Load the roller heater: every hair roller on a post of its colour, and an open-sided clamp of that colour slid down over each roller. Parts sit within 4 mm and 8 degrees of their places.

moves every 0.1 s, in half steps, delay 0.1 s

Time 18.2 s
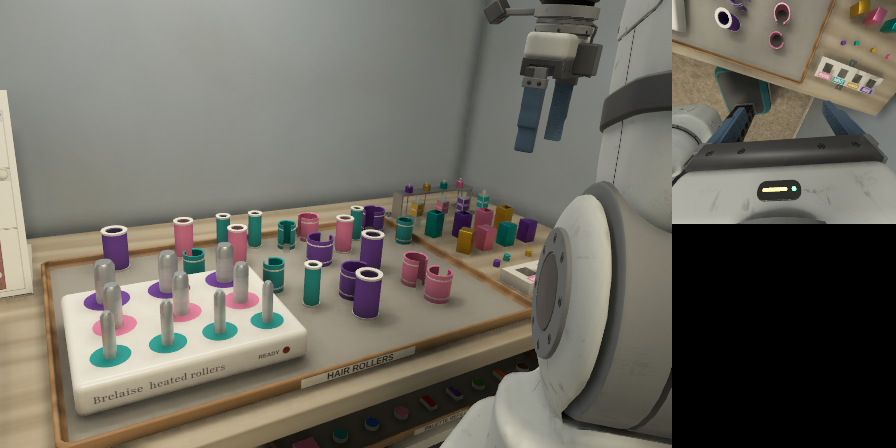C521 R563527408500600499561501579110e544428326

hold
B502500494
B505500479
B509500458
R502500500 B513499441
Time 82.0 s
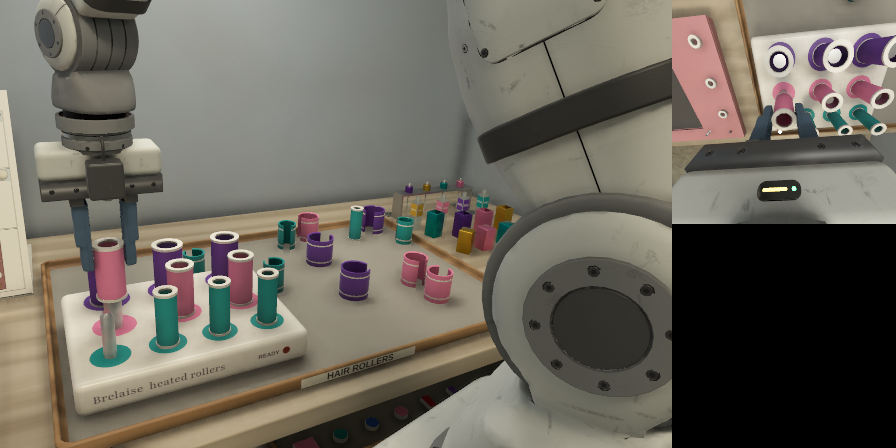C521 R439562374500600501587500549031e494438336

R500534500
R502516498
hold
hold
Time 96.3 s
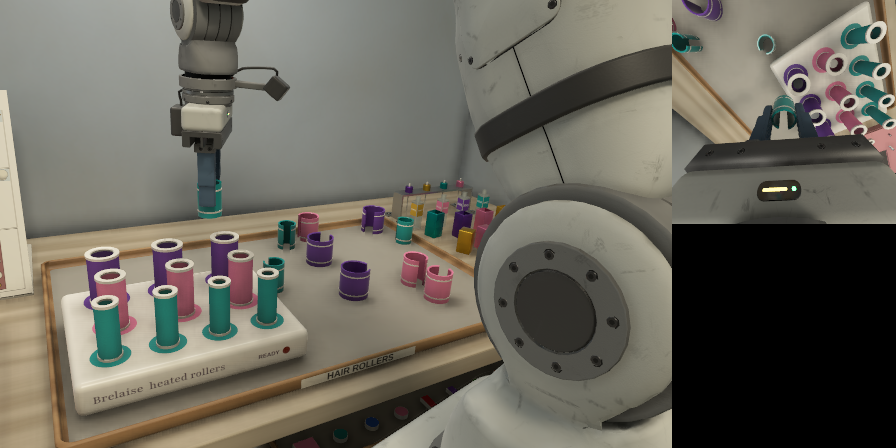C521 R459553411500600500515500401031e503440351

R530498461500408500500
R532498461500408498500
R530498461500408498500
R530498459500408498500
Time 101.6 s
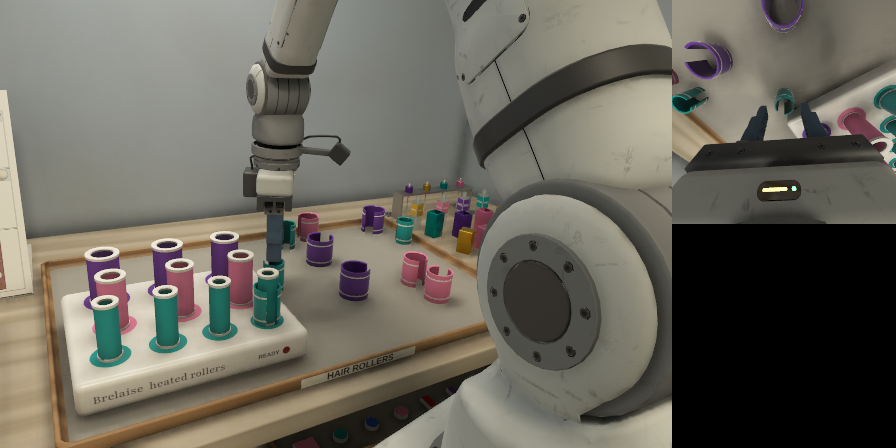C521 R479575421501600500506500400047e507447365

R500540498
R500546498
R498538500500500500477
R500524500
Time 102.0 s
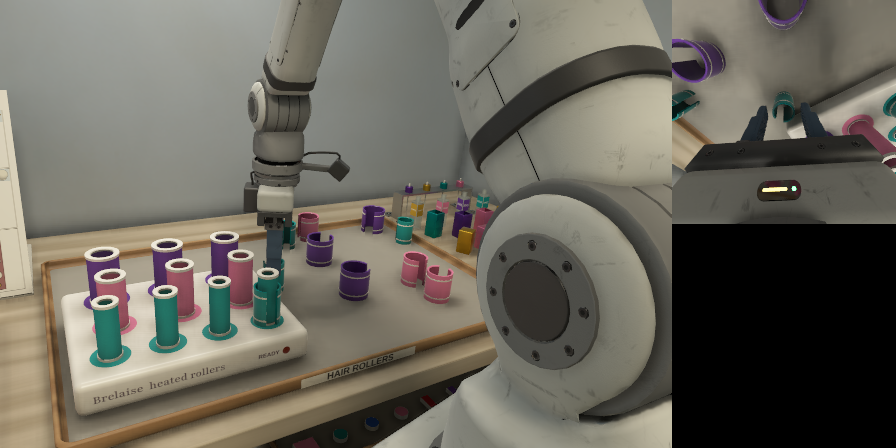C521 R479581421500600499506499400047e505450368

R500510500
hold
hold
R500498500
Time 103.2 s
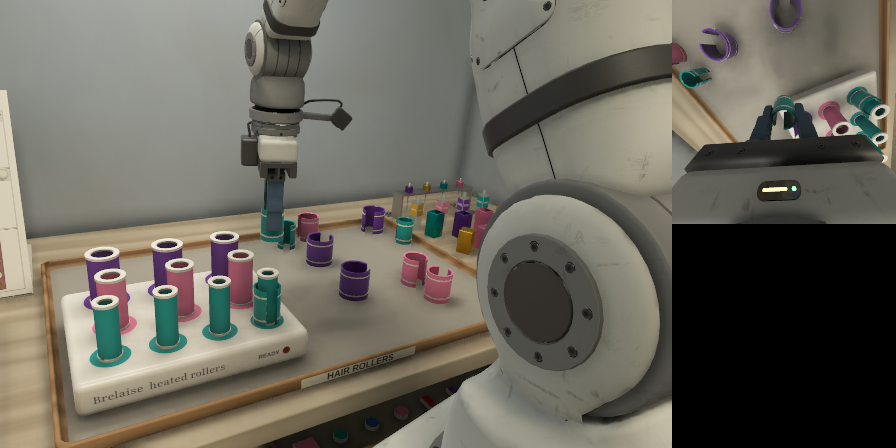C521 R478563417499600500519500402031e510440356

R486472443500414500500
R489484449500410498500
R489488451500408498500
R489490453500408500500
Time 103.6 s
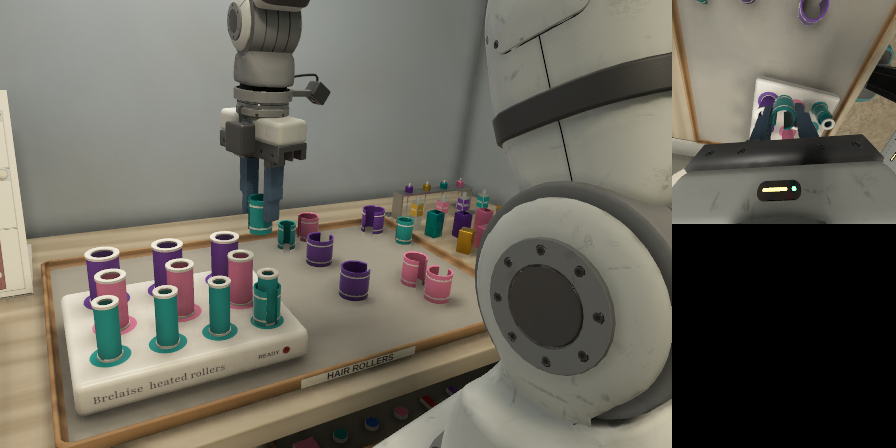C521 R475555404500600500580500440031e512435345

R489492453500408500500
R491492453500408500500
R491492453500408500500
R489492451500406500500
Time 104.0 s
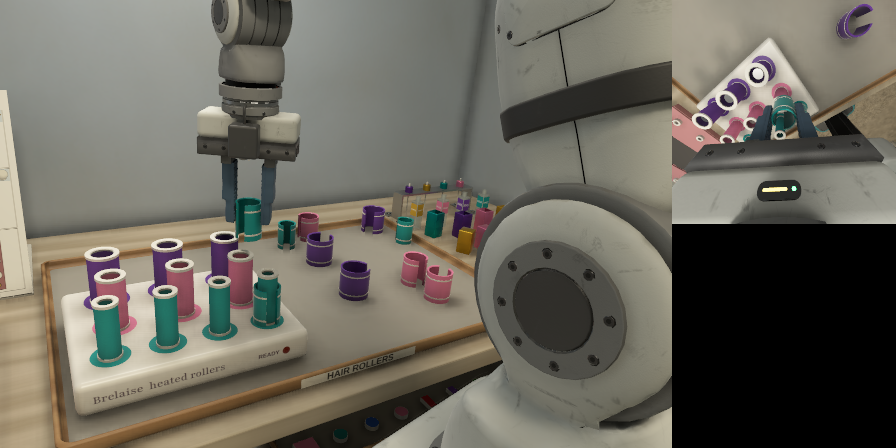C521 R474553395500600500600500496031e514432338

R489494449500406498500
R486496443500406500500
R486498441500410500500
R488508445500426500500
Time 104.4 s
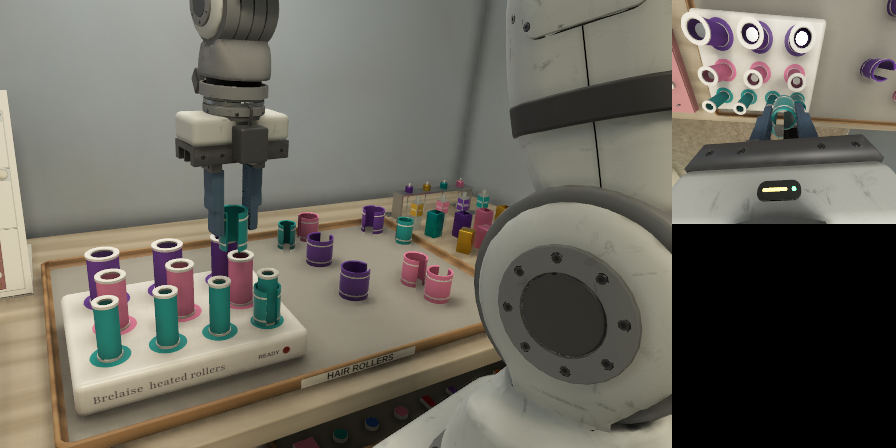C521 R471552382499600500573501568031e515430331

R490518457500448500500
R494514477500474500500
R499504492500492500500
hold
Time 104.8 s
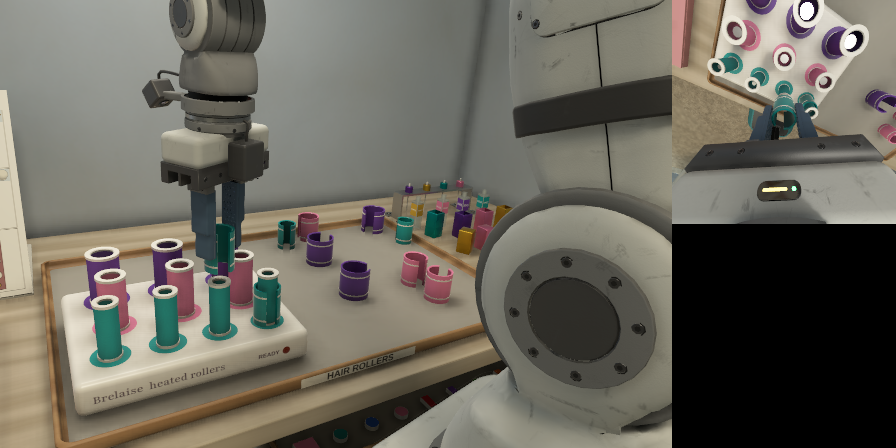C521 R469554374500600500547500588031e515429328

hold
R500512500
R500524500
R500532500
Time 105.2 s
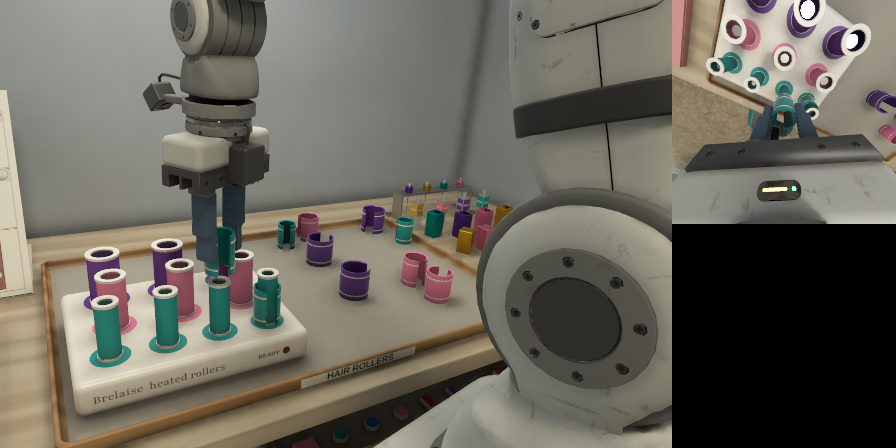C521 R469555374500600500547500588031e515429329

R500538500
R500554500
R500566500
R500562500
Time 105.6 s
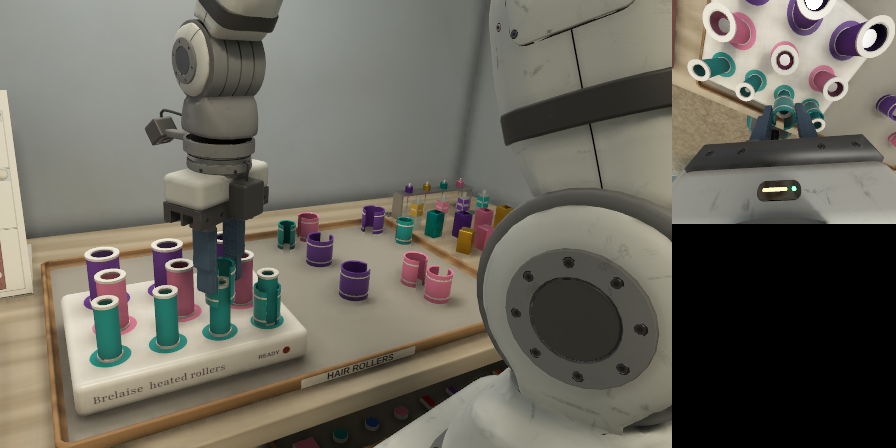C521 R469566374500600500547500588031e509432334

R500546500
R500524498
R500506500
hold
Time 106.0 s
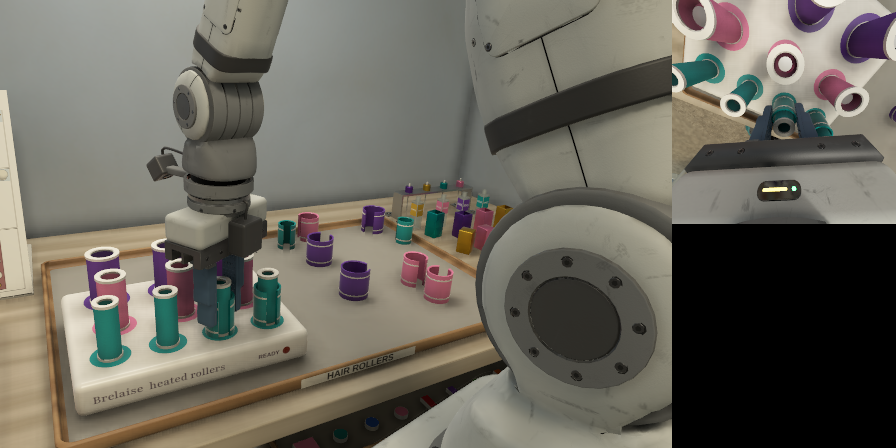C521 R469574374500600500547500588031e503435340

hold
R502500500500500500510
R500498500
R500498500
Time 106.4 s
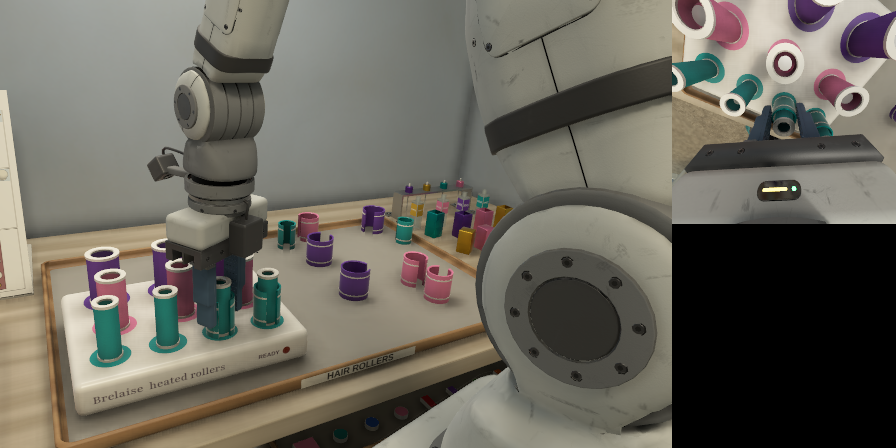C521 R469574374500600500547501588039e503436340

R500494500
R500470500
R502442500500500500514
R506418503500498500500
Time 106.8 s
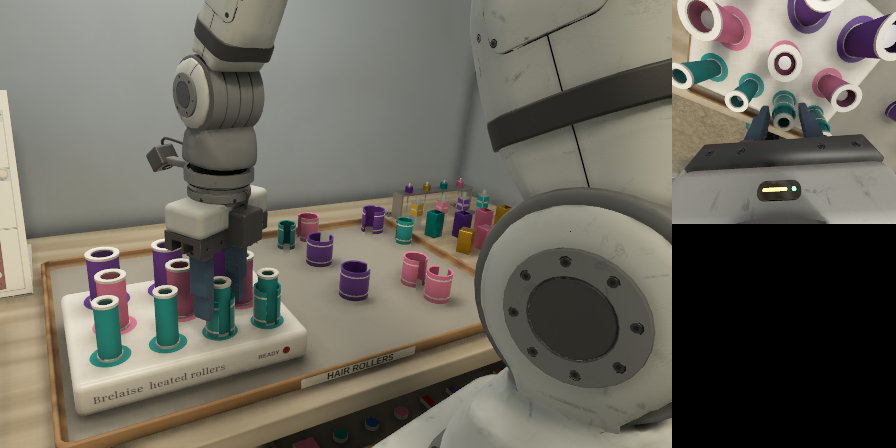C521 R469572374500600500547501588041e505434339

R514410515500496500510
R532436539500488500500
R554474561500480500500
R566508576500472498500
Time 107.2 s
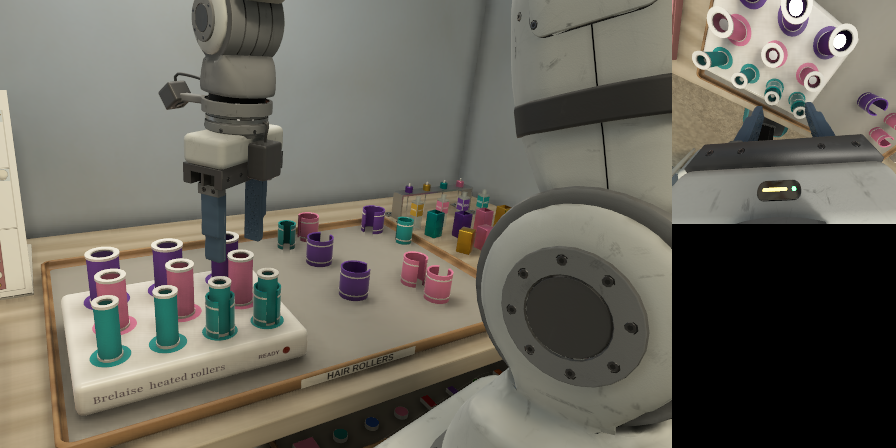C521 R474555380499600500542501591060e516429330

R568528578502466498500
R568538576502462498500
R568538576502460498500
R568540578502460498500
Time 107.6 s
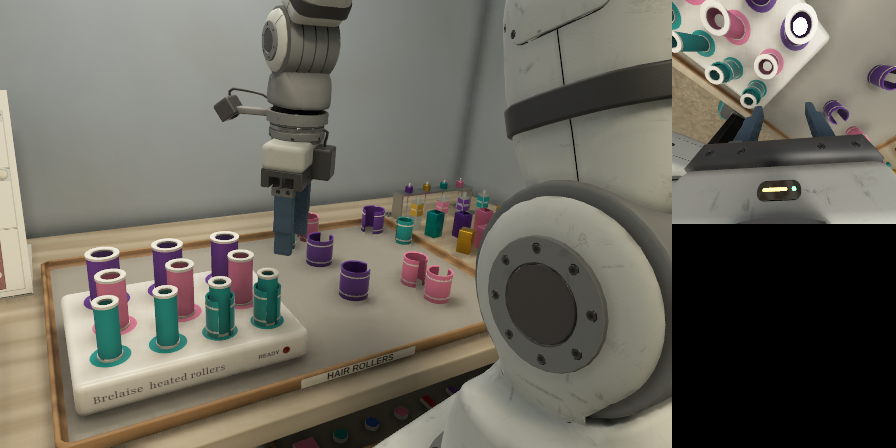C521 R489560396499600499517501599060e518431340

R568542578502462500500
R568544578502466500500
R566544576502470498500
R552540559502478498500
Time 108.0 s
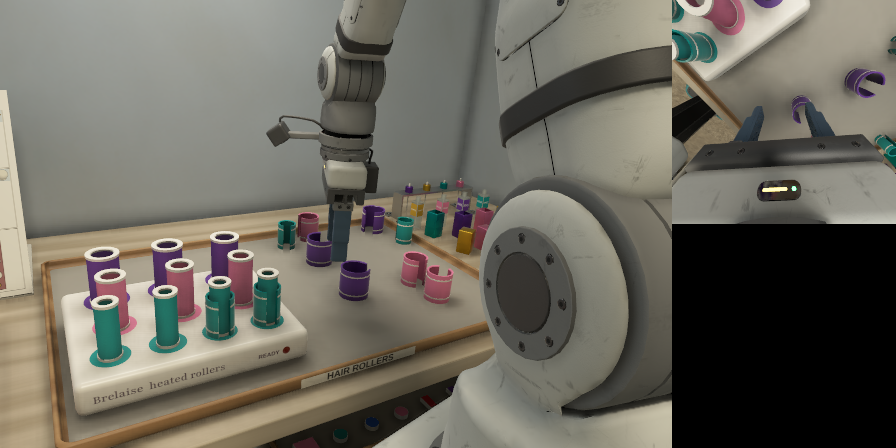C521 R503569413499600500490500600060e520437354

R536536541502488498500
R518522520
R505508506500498500500
hold
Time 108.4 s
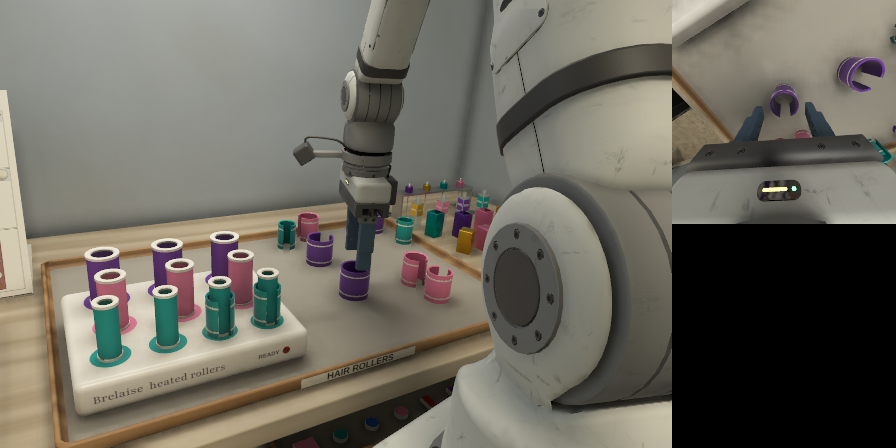C521 R510575420500600500482500598060e522443364

hold
R498518500
R498538498
R498546500
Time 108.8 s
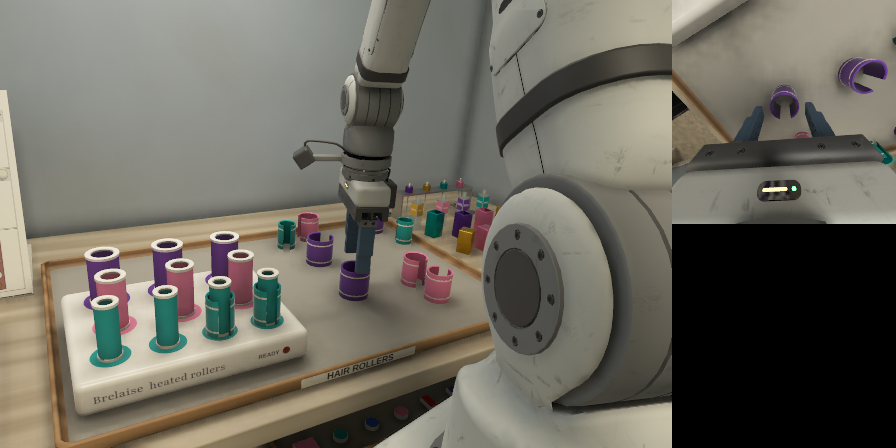C521 R510578420500600500481500598060e522443365

R500540500502500500478
R500524500
R500510500500500500500
hold
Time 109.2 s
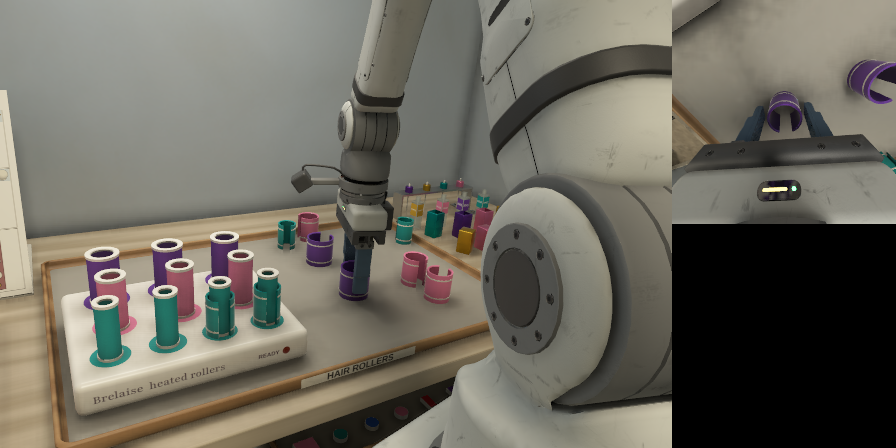C521 R509585420500600501481499598052e521447370

hold
R500498500
R500492498
R496474496500502500492
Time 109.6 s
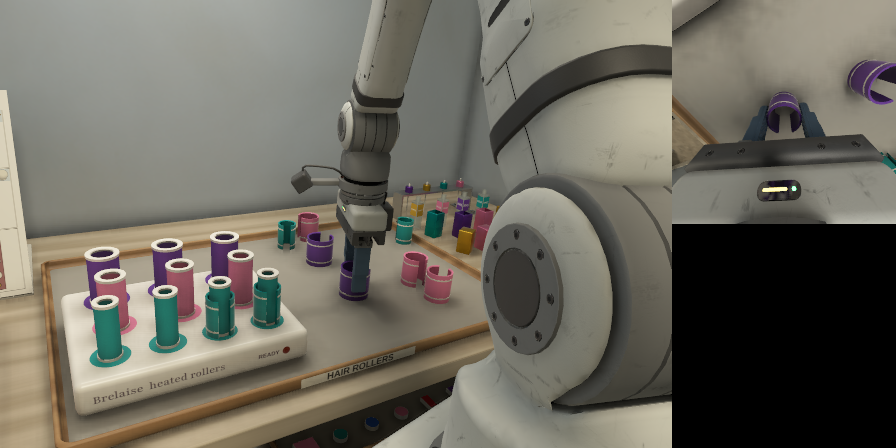C521 R509585420500600500482500598044e521448371

R487454495500506500500
R469436491500518500500
R448428485500530500500
R434434478500546500500
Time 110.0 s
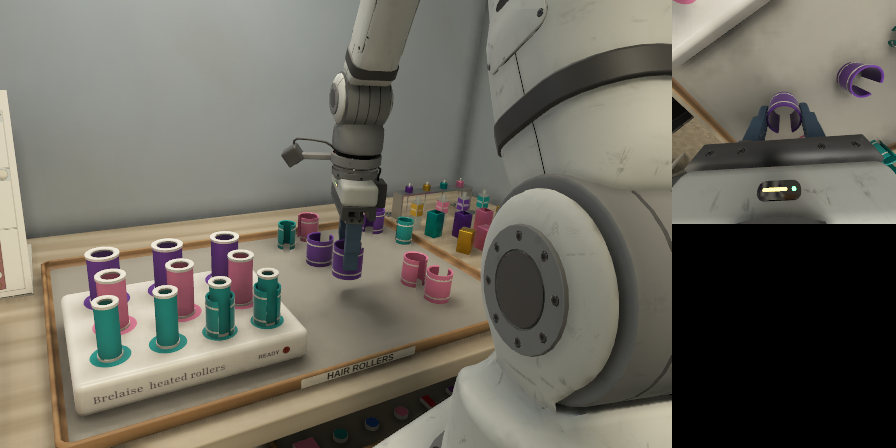C521 R505574419500600501491499600044e520443364

R425444477498560502500
R419450478498570502500
R417452476500578502500
R417454474500580502500
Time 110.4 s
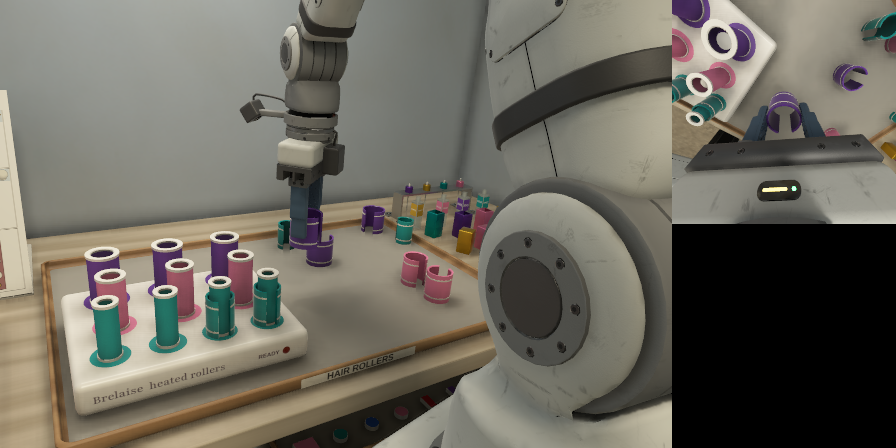C521 R488562414500600500537499593044e516438354

R417454474498576502500
R417462476498568502500
R421474478500558502500
R442496482500538502500
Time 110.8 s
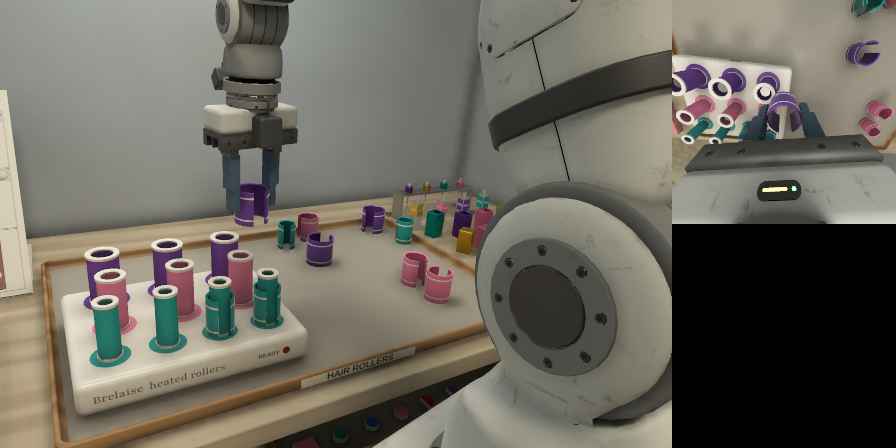C521 R470553408501600500579499561044e510436347

R467514489498520502500
R488514497
R498506500500502500500
hold
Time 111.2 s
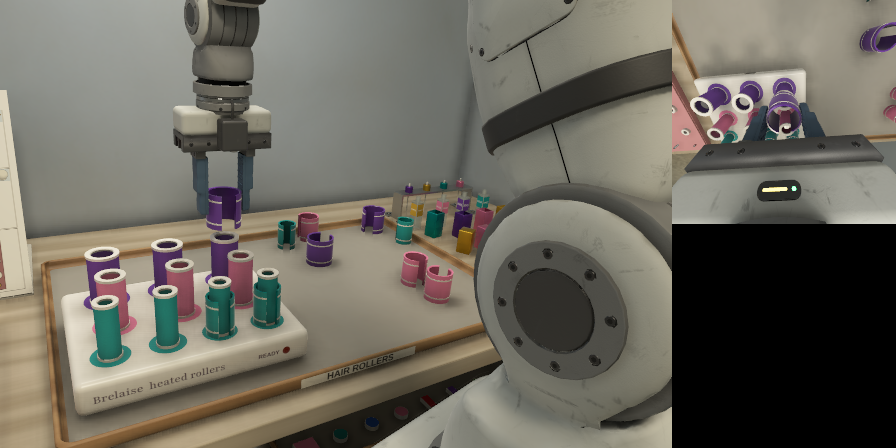C521 R464554407500600500587500549044e506437347

hold
R502510500
R504522498
R502532498
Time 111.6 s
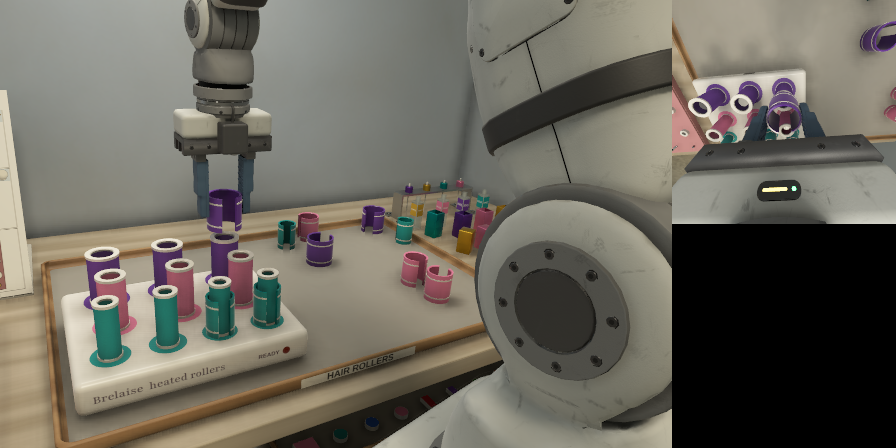C521 R464556406500600500587500549044e506437348

R500538500
R500554500
R500568500
R500564500
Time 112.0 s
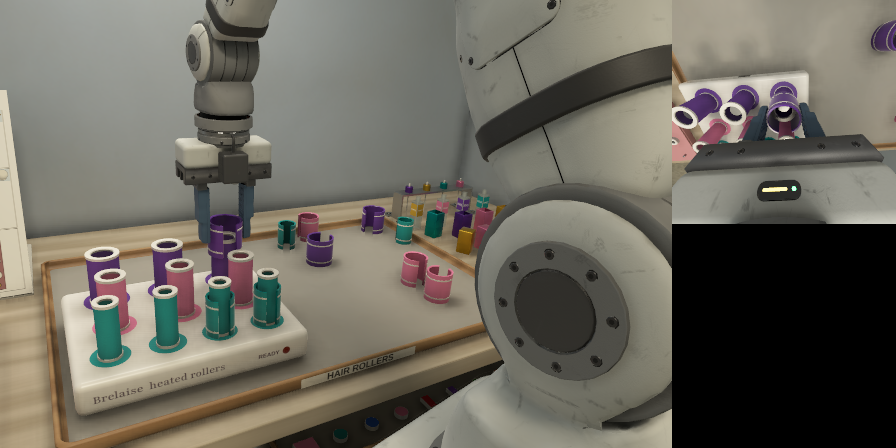C521 R464566406500600500587500549044e503440352

R500546498
R502524498
hold
hold
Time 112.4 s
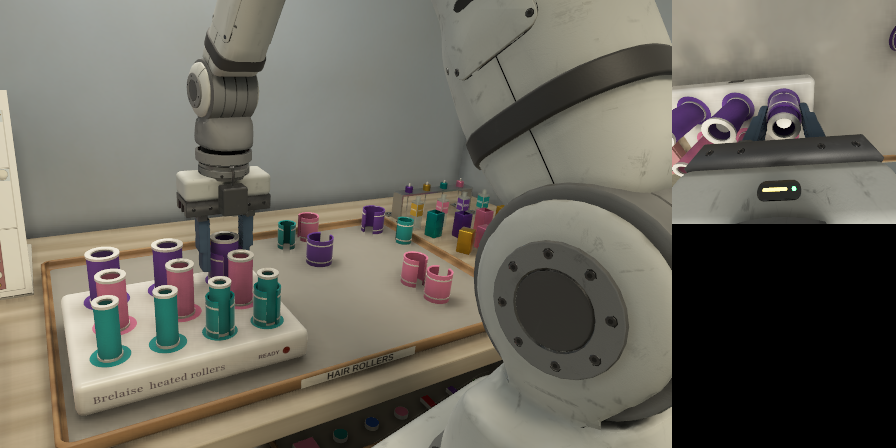C521 R464575406500600500587500549044e500445357

R502500498500500500510
R502498498
hold
R500494500
R500470500
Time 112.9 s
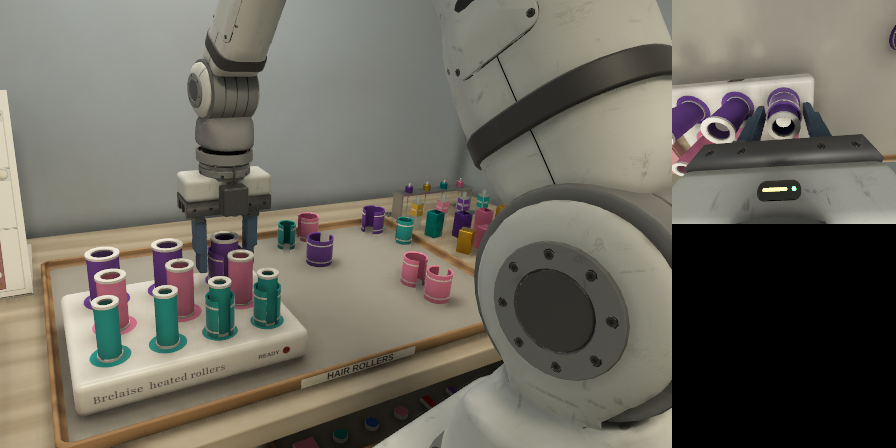C521 R464574406500600500587500549054e500445357

R500442502500500500505
R505416506500496500500
R511410513500486500500
R527436533500462500500
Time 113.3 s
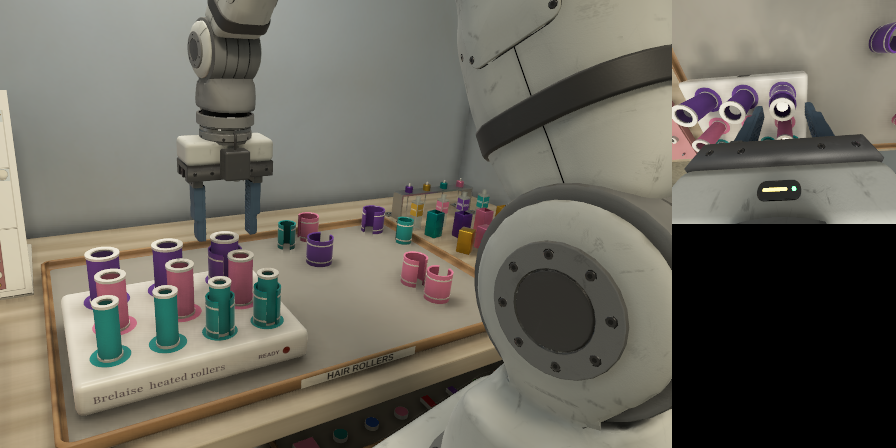C521 R465561407500600500586500551059e504440352

R541472552500436498500
R544504562500418498500
R542520558500412498500
R541526552500410498500
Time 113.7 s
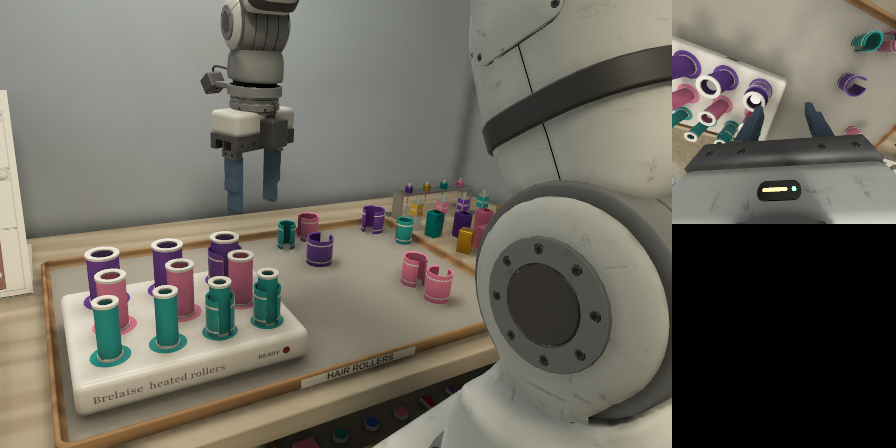C521 R473556418500600500551500586059e509439353

R539528550502408500500
R537528549502408500500
R537526549502408498500
R539528550500406498500
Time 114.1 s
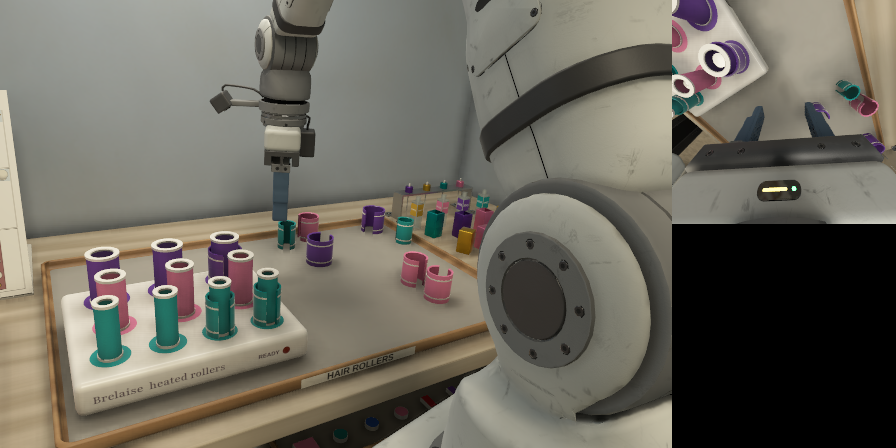C521 R481562429500600500485500599059e511444362

R541530552500406498500
R546534558502406500500
R546538560502412500500
R541538552500432500500
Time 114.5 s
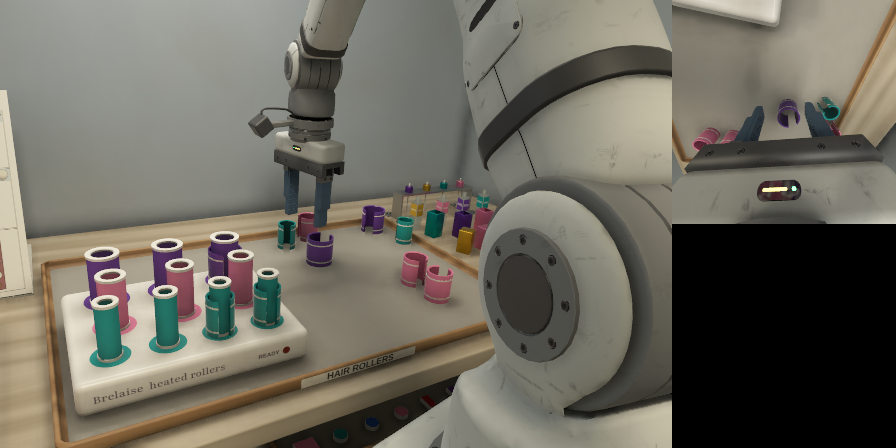C521 R491569441500600500425500566059e513450371

R530534537500458500500
R514520519502480500500
R505506506
hold
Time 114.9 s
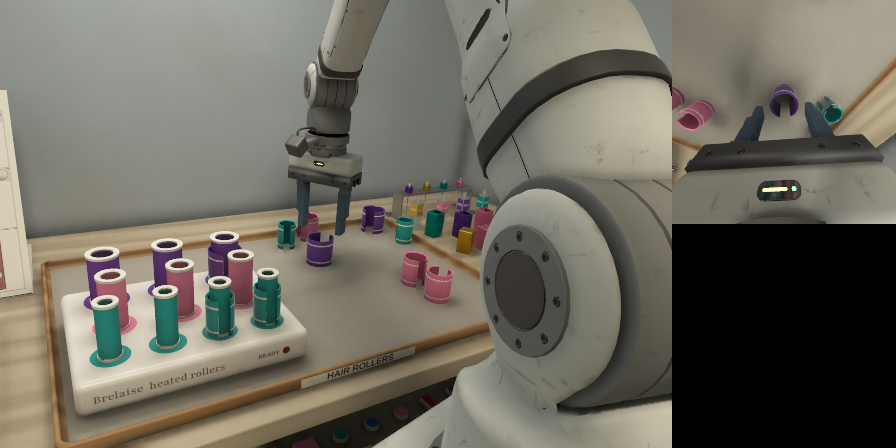C521 R496575448500600500410500543059e515456379

hold
hold
R498520498
R498540498500498498500
R500546500
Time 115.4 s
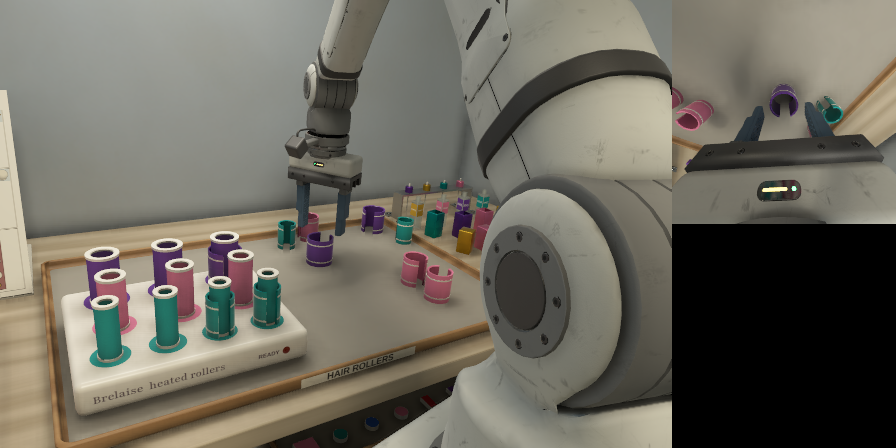C521 R496577448500600500410500543059e515457379

R500538500500500500479
R502522500
R502510500
R500502500
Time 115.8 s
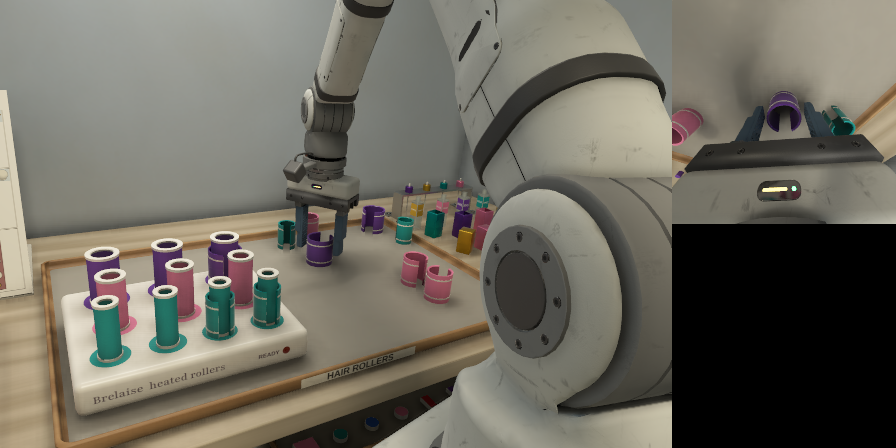C521 R496585447500600500409500542053e514461383

hold
hold
R500492500500500500492
R498468498
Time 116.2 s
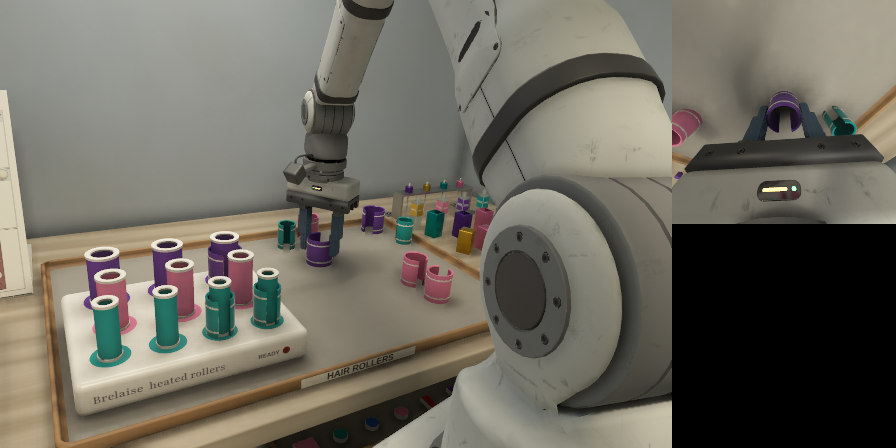C521 R496585448500600500409500542044e514461383

R495442494500504500500
R482422480500516500500
R464416461500532500500
R448428443500554500500
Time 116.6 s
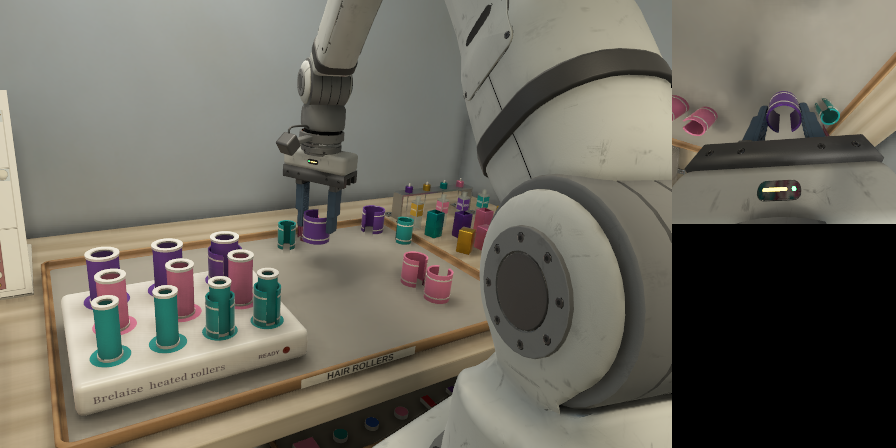C521 R494574446500600500412500547044e514455377

R437444434500572502500
R435460432498584502500
R437468434498590502500
R441474438498592502500
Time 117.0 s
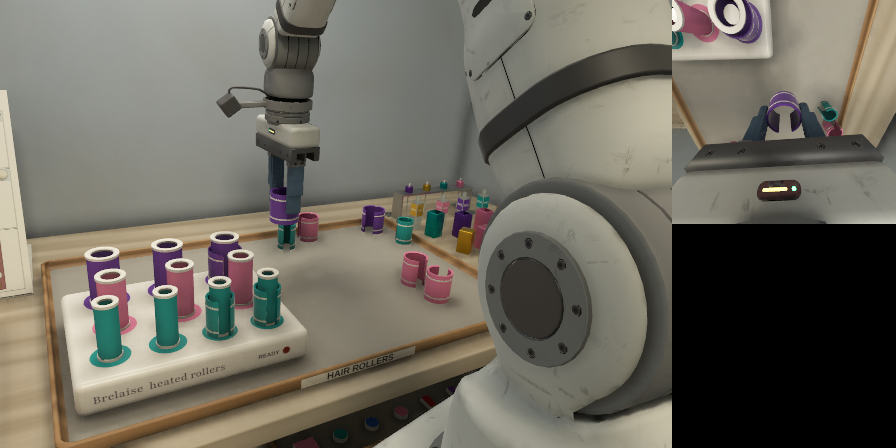C521 R481561432500600501445500584044e511445364

R444474439498594502500
R444474441498594500500
R442474439498594500500
R437472436500594502500
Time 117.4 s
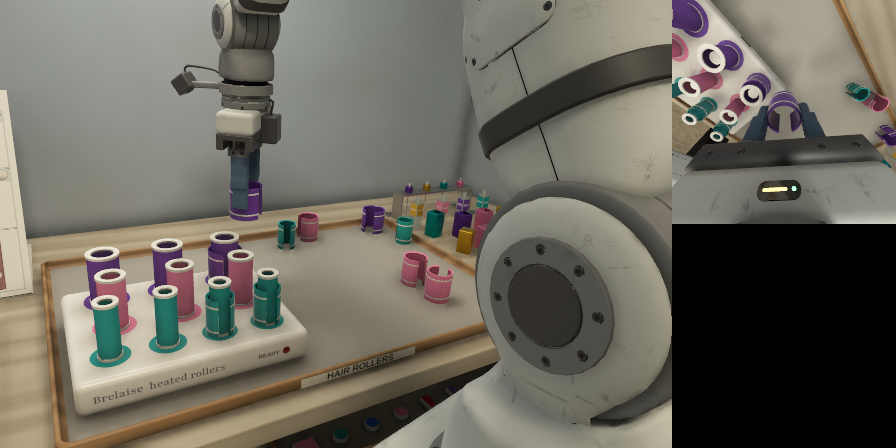C521 R467555417501600500521500598044e507441355

R435472432500592502500
R433482428498586502500
R433496430498578502500
R451516449500552502500
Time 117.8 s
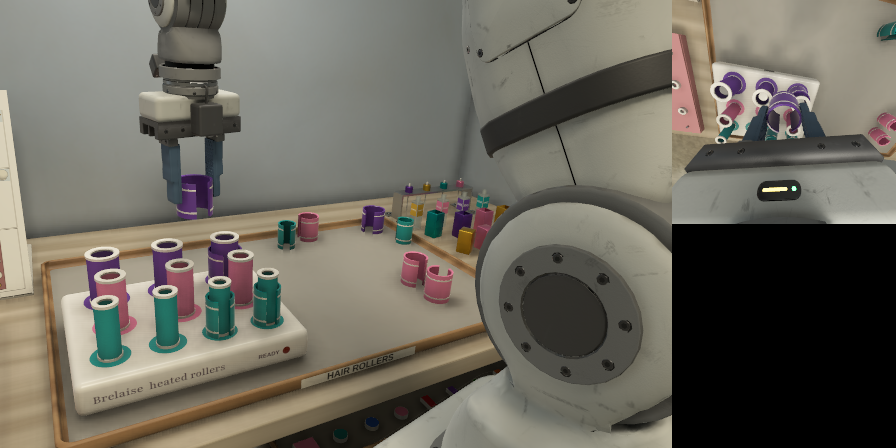C521 R453550403500600500576500564044e503438346

R473530471500526500500
R491524489
hold
R502500500
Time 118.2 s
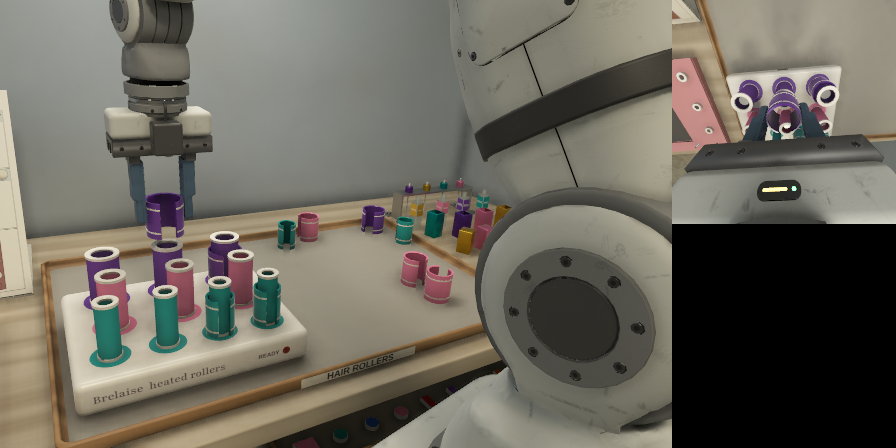C521 R447555397501600500587499549044e499439344

hold
hold
hold
R500510502
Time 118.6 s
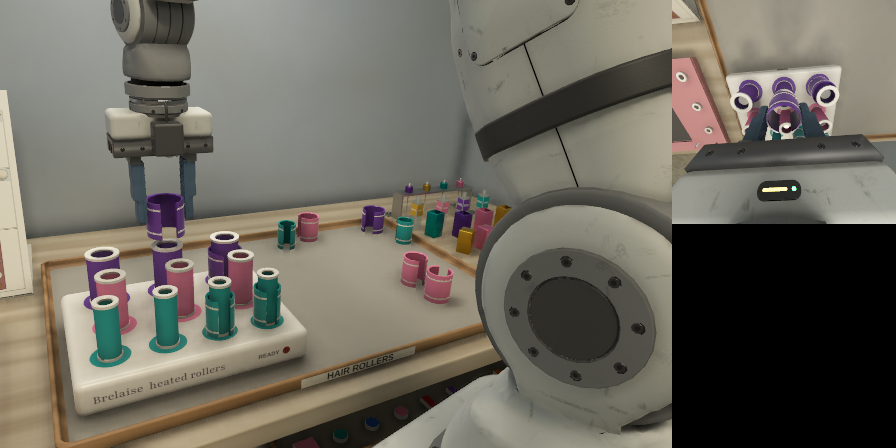C521 R448555397501600500587499550044e499439344

R500524502
R500534502
R500538500
R500554500
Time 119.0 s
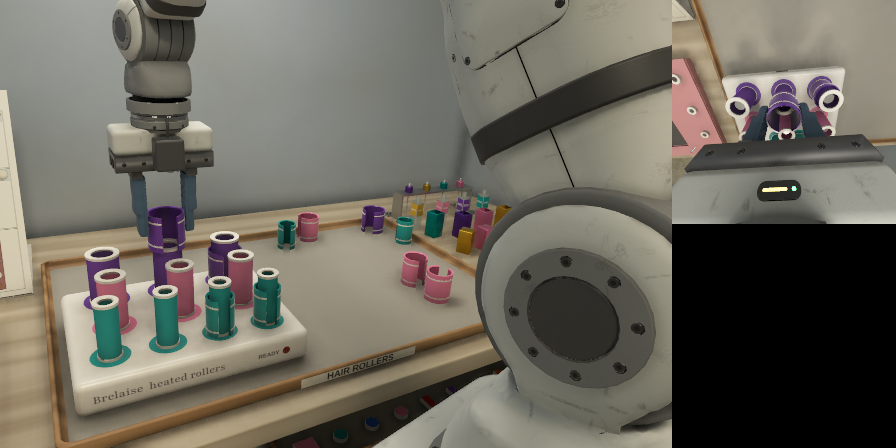C521 R448559397501600500587499550044e497440346

R500566500
R500560500
R500544500
R500522498
